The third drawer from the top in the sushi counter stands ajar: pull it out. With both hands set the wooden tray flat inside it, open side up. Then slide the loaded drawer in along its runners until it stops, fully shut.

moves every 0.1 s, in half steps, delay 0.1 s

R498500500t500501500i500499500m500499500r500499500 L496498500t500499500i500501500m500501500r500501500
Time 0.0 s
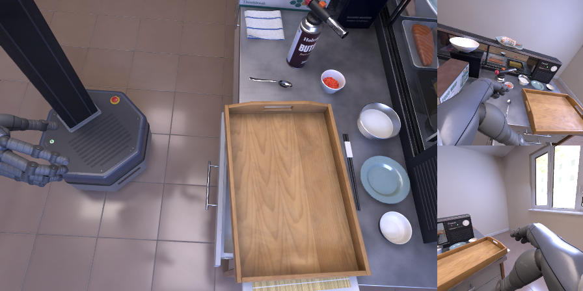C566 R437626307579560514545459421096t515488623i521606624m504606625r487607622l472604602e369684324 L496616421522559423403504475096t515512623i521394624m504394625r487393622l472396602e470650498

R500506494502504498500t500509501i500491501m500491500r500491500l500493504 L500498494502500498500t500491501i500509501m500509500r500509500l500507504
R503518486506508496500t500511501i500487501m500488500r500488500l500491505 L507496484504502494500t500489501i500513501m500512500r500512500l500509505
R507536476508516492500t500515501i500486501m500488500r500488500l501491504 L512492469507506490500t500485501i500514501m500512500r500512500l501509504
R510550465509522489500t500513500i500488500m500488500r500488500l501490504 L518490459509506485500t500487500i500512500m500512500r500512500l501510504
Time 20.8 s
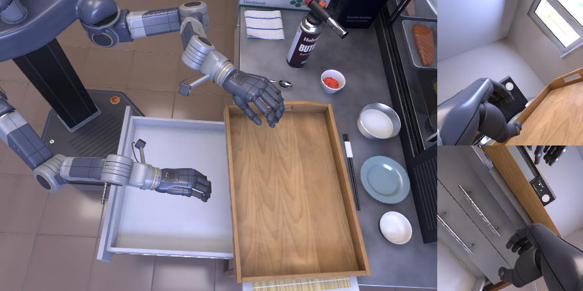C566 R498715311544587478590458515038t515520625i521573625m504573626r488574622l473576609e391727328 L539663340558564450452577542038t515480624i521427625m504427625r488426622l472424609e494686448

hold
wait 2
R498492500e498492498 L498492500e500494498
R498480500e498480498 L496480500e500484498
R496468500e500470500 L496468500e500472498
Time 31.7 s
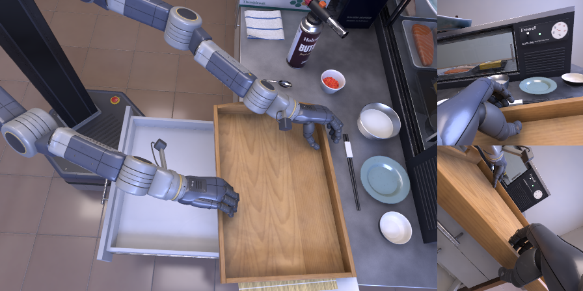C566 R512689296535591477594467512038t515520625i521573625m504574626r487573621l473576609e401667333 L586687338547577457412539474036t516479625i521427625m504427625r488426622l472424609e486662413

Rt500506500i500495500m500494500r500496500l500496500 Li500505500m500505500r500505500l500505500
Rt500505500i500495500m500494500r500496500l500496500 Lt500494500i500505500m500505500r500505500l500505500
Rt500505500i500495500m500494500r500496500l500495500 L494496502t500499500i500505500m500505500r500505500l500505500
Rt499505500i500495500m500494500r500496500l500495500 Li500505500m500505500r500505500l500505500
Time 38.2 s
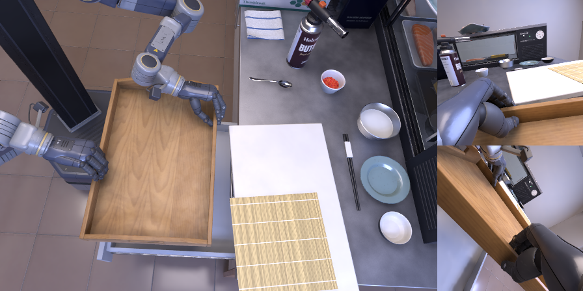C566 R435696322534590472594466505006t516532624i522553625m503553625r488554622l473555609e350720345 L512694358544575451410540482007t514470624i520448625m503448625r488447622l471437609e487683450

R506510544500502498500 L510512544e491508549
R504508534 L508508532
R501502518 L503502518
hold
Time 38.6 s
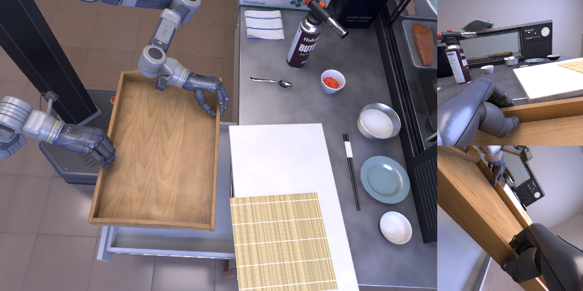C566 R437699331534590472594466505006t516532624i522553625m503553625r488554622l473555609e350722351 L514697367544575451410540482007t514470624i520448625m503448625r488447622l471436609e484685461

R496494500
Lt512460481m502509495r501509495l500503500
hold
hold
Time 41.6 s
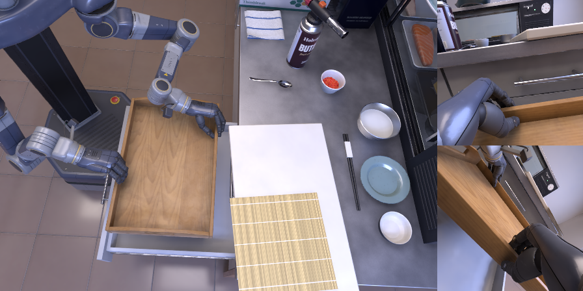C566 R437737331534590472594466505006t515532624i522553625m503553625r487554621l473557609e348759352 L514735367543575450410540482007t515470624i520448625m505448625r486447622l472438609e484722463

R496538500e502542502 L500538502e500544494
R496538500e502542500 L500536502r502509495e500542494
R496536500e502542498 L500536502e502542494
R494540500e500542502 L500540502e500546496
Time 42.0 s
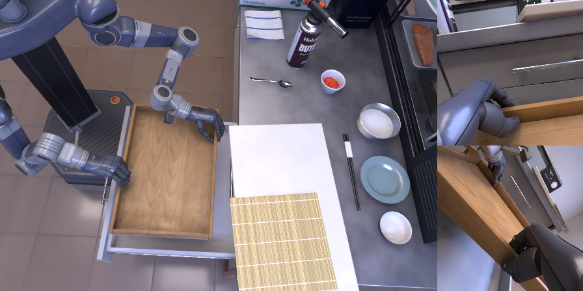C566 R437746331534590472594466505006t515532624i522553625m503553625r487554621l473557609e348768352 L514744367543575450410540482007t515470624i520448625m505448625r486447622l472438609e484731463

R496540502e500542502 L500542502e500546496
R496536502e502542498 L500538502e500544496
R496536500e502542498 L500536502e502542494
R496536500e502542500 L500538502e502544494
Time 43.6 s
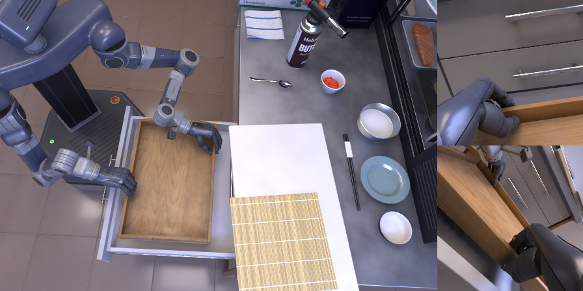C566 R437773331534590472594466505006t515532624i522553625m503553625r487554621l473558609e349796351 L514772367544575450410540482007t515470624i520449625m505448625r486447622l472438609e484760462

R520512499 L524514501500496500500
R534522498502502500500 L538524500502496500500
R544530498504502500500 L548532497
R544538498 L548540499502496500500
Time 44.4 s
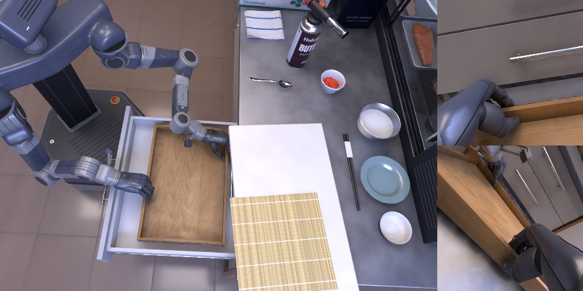C566 R451787330533591474594467504006t515532624i522553625m503553625r487554621l473558609e351797352 L528786366543577453410540483007t515470624i520448625m505448625r486447622l472438609e483761464

R498522500 L502522502
R496514500m500488494 L500514502
R496506500m497492496 L500506502
R496500500
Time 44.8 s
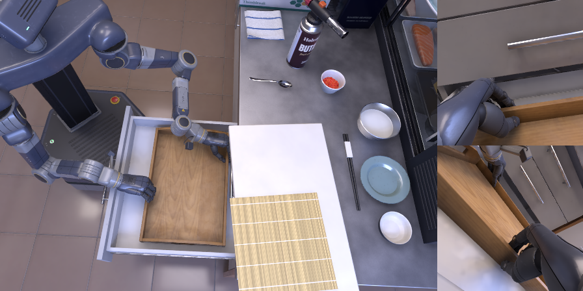C566 R451792330533591474594467503006t515532624i522553625m506553625r488554621l473558609e349798355 L528791366542577452410540484007t515470624i520448625m505448625r486447622l472438609e481764464

Rm500488493 L500500502
hold
Lm499508496r503511494
R498496500m502487492 L498496500500498498500
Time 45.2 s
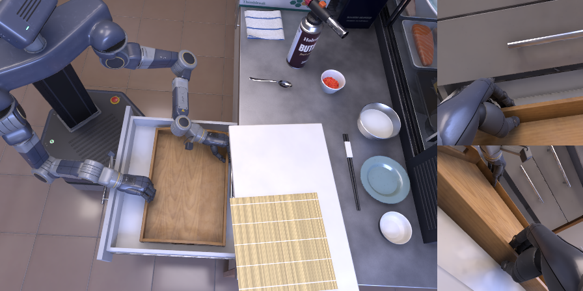C566 R451793330533591474594467503006t515532624i522553625m502553625r488554621l473558609e348798356 L528791366543577453410540484007t515470624i520448625m505448625r486447622l472438609e481764464

hold
Lm500506497r502510494
Rm504486491
L498496500500498498500
hold
Rm504485491
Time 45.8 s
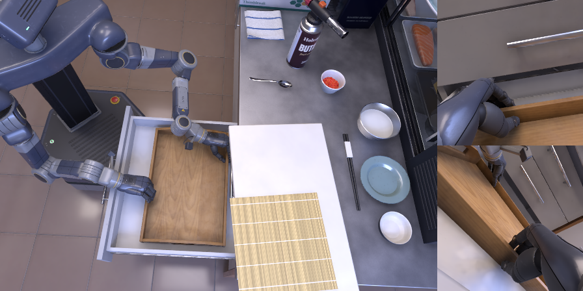C566 R451793330533591474594467504006t515532624i522553625m501553625r488554621l473558609e349798356 L528791366542577452410540485007t515470624i520448625m503448625r488447621l472438609e481764465

hold
Rt503535484m503486491r501491496 Lt511461482i499519491r501508496
R498498502500500500500t501518494i498491496m500493496r501495497 L498498500500498500500t505480494i500509496m501503498r500504498
Rt499500500i500501500m497500500r499500500 Lt500501500i499500500m500499500r500499500l500499500
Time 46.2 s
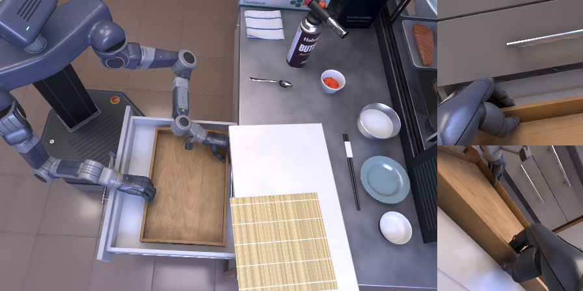C566 R451793330533591474594467503006t515532624i522553625m505553625r488554621l473558609e349798356 L528791366542577452410540485007t515470624i520448625m503448625r488447621l472438609e481764465

Rt500498500i500502500m497501500r500502500l500502500 Lt500502500i499499500m500498500r500498500l500498500
Rt500497500i501503500m498502500r500503500l500503500 Lt500503500i499497500m500497500r500497500l500497500
Rt500497500i500503500m499504500r500504500l500505500 L498498500t501502500i500496500m500496500r500496500l500496500
Rt500494499i500510500m499512499r500509500l500508500 Lt501506500i500488500m500489500r500491500l500492500
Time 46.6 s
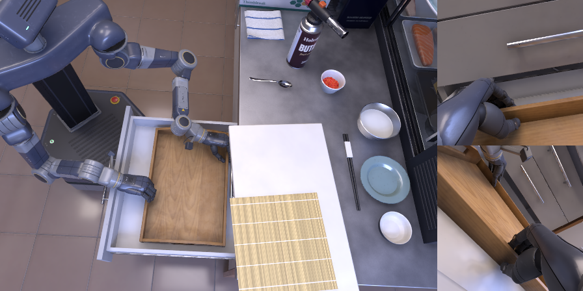C566 R451792330533591474594467504011t515529624i522555625m502555625r487557621l473559609e349798355 L528791366542577453410540485012t515473625i520446626m503446626r488445622l472436609e481764465

Rt500493500i500513500m500510500r500509500l500509500 Lt500508500i500486500m500487500r500488500l500489500
Rt500496500i499510500m500509500r500506500l500509500 Lt500504500i501489500m500489500l500494500
Rt500499500m502505500r500506500 Lt500499500m501494500r500494500l500499500
Rt500501500i499502500 Lt500497500r500497500
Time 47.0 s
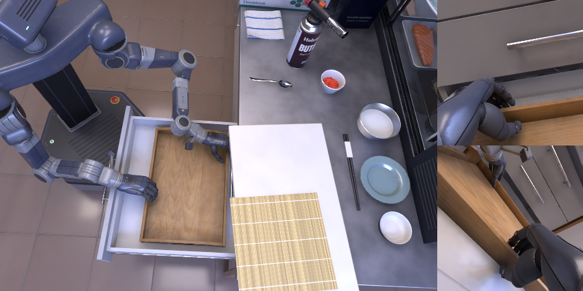C566 R451793330533591474594467503029t515523624i522567625m502566625r487566621l473569609e349798355 L528790366543577453410540484031t515479625i520432626m503433626r488433622l472426609e481764464

Lt499496500
Lt499498500
R498486500 L498488500498498500500
R498466498 L496474500498496500500
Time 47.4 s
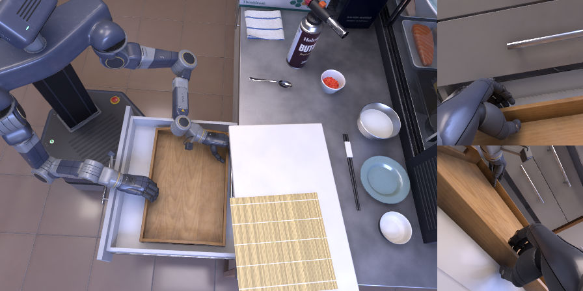C566 R451793330533591474594467503031t515524624i521569625m504569625r487570621l473572609e349798355 L528791366543577453410540484030t515475625i521431626m504431626r488430622l473428609e481764464

R496444498500498498500 L490456503500500500500
R494424498502494494500 L484440503502504498500e514474503
R486410501507488490500 L474430505506510492500e517464509
R476402499513484485500 L462432506511518483500e513462519
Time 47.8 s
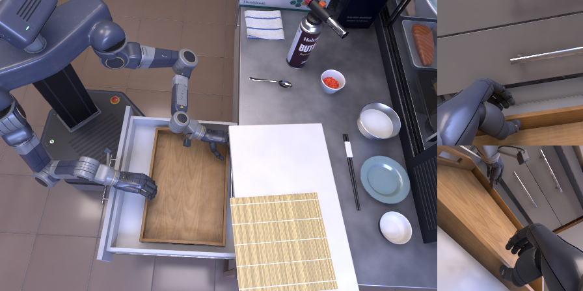C566 R451781330535590475594465505030t515524624i521569625m504569625r487570621l473572609e353796349 L527782366543577453410540484030t515476625i521431626m504431626r488430622l473428609e483761465

R452416503515480481500 L456440510515522479500e509462528
R424444508517476479500 L454452510517526479500
R404474511517476479500 L454460510517526479500
R395494514517478479500 L456464510517526477500
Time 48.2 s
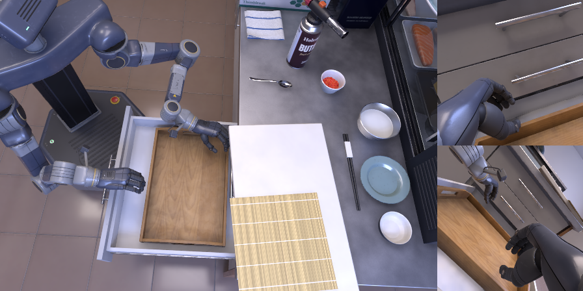C566 R441764331549587491587452514030t515524624i521569625m504569625r487570621l473572609e351794344 L518769368546576454415553503030t515476625i521431626m504431626r488430622l473428609e485753470

R391504516517480481500 L456464510515526477500e498460534
R391508516515480481500 L456464510515526479500e498454534
R395520514515480481500 L458466510515526479500e496452532
R401538513517480481500 L462468508515524479500
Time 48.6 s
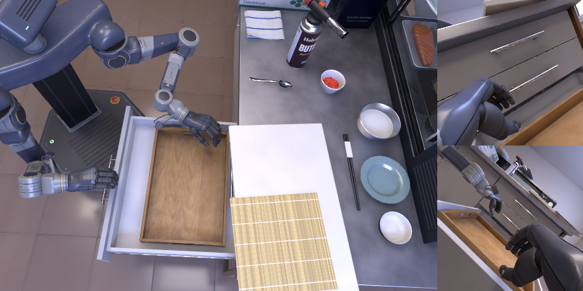C566 R419763335562578509575438521030t515524624i521569625m504569625r487570621l473572609e341800360 L509761370549573453428565526030t515476625i521431626m504431626r488430622l473428609e484744478

R424564510515484481500 L466472508513520483500
R458590506511492481500 L468476508511518485500
R492598502507496486500 L476480505507514490500
R514588501505498490500 L484486505506510492500
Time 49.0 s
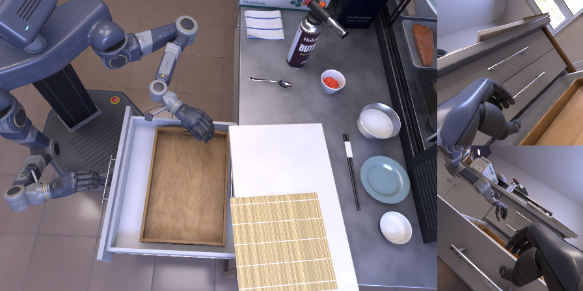C566 R403776338572566523562425521030t515524624i521569625m504569625r487570621l473572609e340801380 L501755372552571453443570543030t515476625i521431626m504431626r488430622l473428609e483736484

R528568499 L488492503504506494500
R538546498500500498500
R542528498 L498498500
R540516498
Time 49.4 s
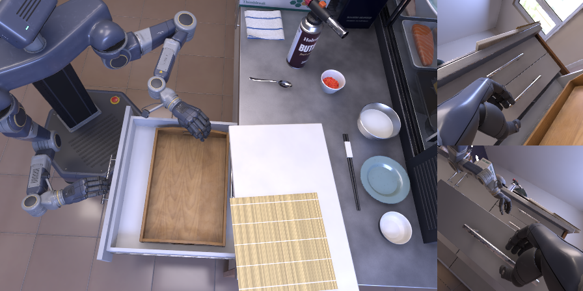C566 R409791337575561526558421520030t515524624i521569625m504569625r487570621l473572609e340800386 L499754373553570452448571548030t515476625i521431626m504431626r488430622l473428609e482733485

R546506498500502502500
R562504497500504504500
R580502498500506504500m500501501r499505502
R598500497500508504500
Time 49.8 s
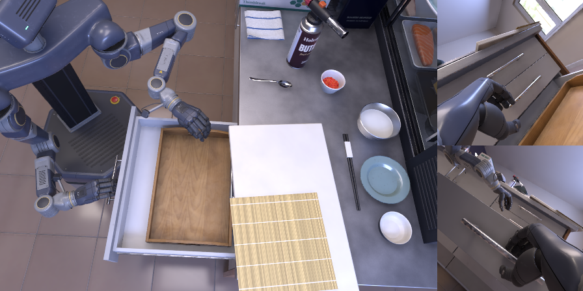C566 R419793337575562524559421520030t515524624i521569625m504569625r488567620l473572609e339801383 L499753373552570452448571548030t515476625i521431626m504431626r488430622l473428609e482733485

R608500496500510506500r499506502
R612500496500512506500
R610500496500512504500r499505502
R608500494498512504500
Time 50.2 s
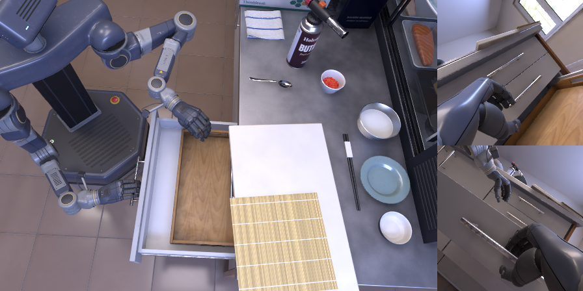C566 R442793336574565519563424515031t515524624i521569625m504569626r488569621l473572609e339801373 L499754373552570452448571548030t515476625i521431626m504431626r488430622l473428609e482733485

R606498494498512504500r499504501
R608498494498512504500
R608498494500512504500
R608498494500512504500m500501500
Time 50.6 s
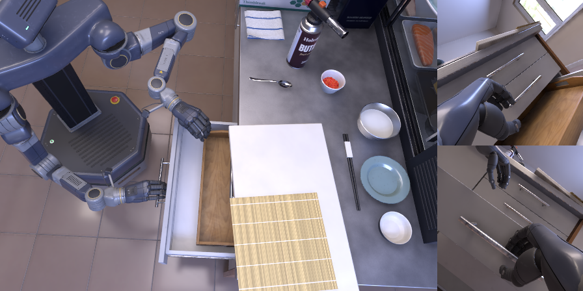C566 R465793335573567513567426511030t515524624i521569625m504569625r487570622l473572609e347799358 L499753373552570452448571548030t515476625i521431626m504431626r488430622l473428609e482733485

R606498494498512504500r500503500e569466440
R606498494498512504500
R608498494500512504500m500502500r500502500
R608498494500512504500r500501500
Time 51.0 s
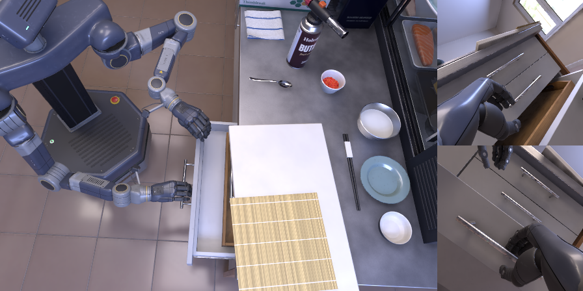C566 R489793333571570507570429506030t515524624i521569625m504568625r487572622l473572609e362792345 L499753373552570452448571548030t515476625i521431626m504431626r488430622l473428609e482733485

R602498495498512504500m499504501
R596498495498510504500r500499500
R584498496500510504500m499505501r500497500
R572498494500508504500m499505502
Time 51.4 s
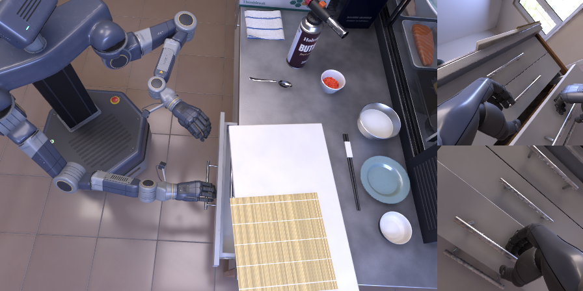C566 R511793332569572501572431500029t515524624i521569625m504567624r487573622l473572609e381780342 L499754373552570452448571548030t515476625i521431626m504431626r488430622l473428609e482733485

R558498497498506502500m500504501
R544498496498506502500
R532500498m500504501
R520500499
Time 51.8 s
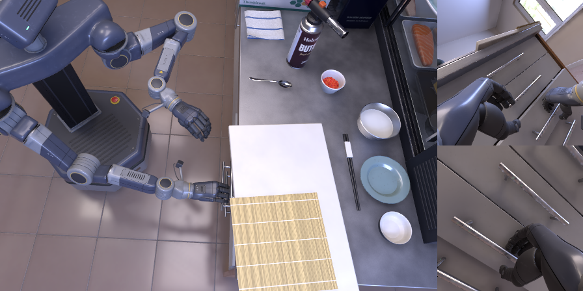C566 R525793331567574497574433497031t515524624i521569625m504569625r487570622l473572609e396769347 L499754373552570452448571548030t515476625i521431626m504431626r488430622l473428609e482733485

R510500503500502500500m500500501
R502498502m500497499
hold
hold
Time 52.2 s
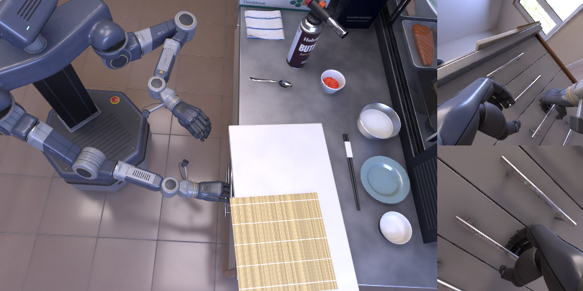C566 R528793331567574496574433496032t515524624i521569625m504572626r487570622l473572609e400765350 L499754373552570452448571548030t515476625i521431626m504431626r488430622l473428609e482733485

hold
hold
R486484497
R474472499
R462470504
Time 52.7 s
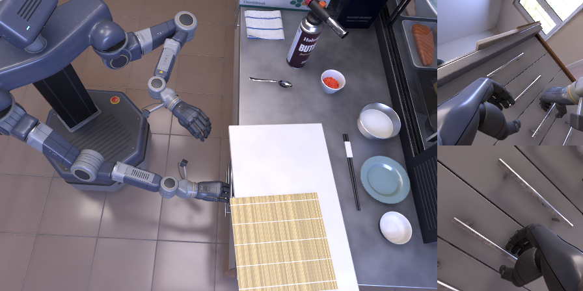C566 R527791331567574496574433496031t515524624i521569625m504570625r487570622l473572609e399766349 L499754373552570452448571548030t515476625i521431626m504431626r488430622l473428609e482733485

R458470508500500498500
R450470507502500494500
R432472506501500490500
R418474504499500488500
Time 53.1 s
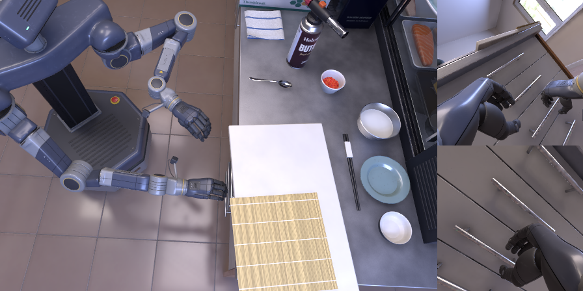C566 R517785332569572496572431496031t515524624i521569625m504570625r487570622l473572609e388774341 L499754373552570452448571548030t515476625i521431626m504431626r488430622l473428609e482733485

R418474504499500486500
R426478504499500488500
R436484505499498490500
R448486505499498490500
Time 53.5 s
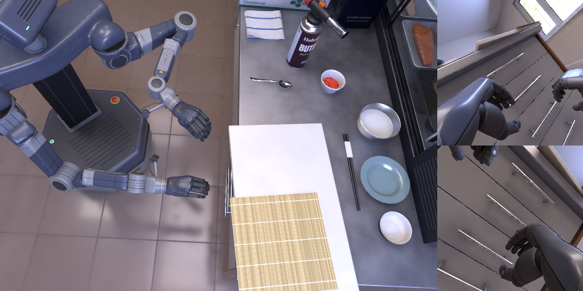C566 R500780333576565495565424496031t515524624i521569625m504570625r487570622l473572609e372787344 L499753373552570452448571548030t515476625i521431626m504431626r488430622l473428609e482733485

R460490502500500492500
R474492501
R486496501
hold
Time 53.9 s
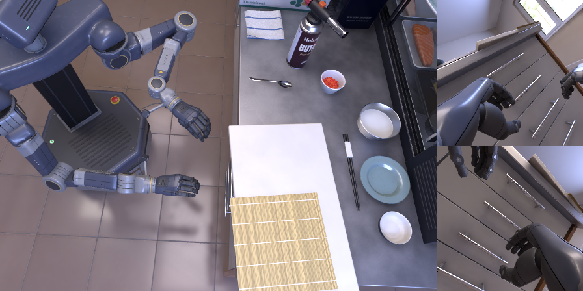C566 R493778333579562495562421497031t515524624i521569625m504570625r487570622l473572609e364791346 L499754373552570452448571548030t515476625i521431626m504431626r488430622l473428609e482733485

hold
R500498500
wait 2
R500498500
R500498500500500498500
hold
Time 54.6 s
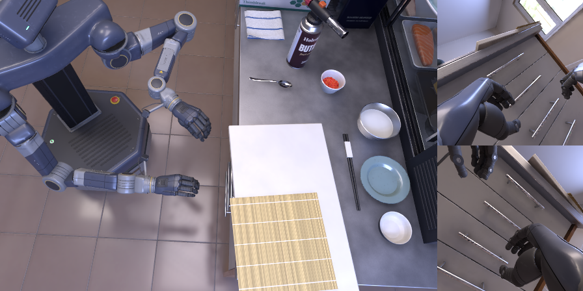C566 R493778333578562495562421497031t515524624i521569625m504570625r487570622l473572609e364791346 L499754373552570452448571548030t515476625i521431626m504431626r488430622l473428609e482733485

hold
hold
hold
hold
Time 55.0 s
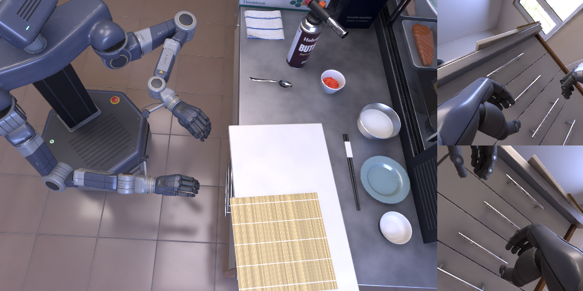C566 R493778333579561495561421497031t515524624i521569625m504570625r487570622l473572609e364791345 L499754373552570452448571548030t515476625i521431626m504431626r488430622l473428609e482733485

hold
hold
hold
hold
